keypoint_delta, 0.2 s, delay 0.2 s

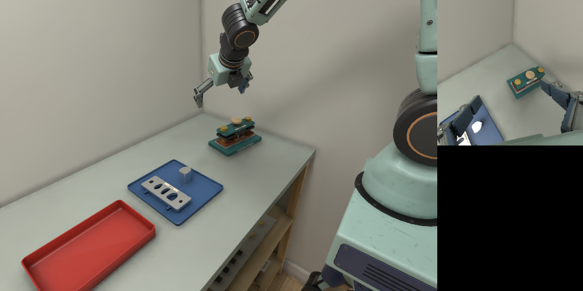R 9 264 734, -13 78 61, 89 -17 41, 138. Base. Camera 514, 1 52 86, 100 -1 0

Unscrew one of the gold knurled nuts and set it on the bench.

R501495511535495510468517471
